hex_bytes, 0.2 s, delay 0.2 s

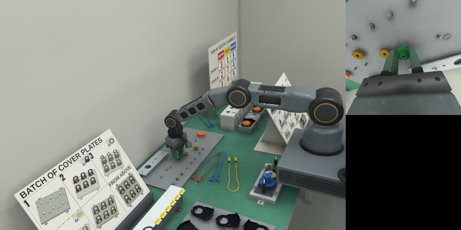R -64 836 1283, 0 100 0, -72 0 -70, 29. Base. Camera 878, -5 44 90, 99 11 0

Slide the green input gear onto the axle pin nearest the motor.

800800800800800800EFA800800800
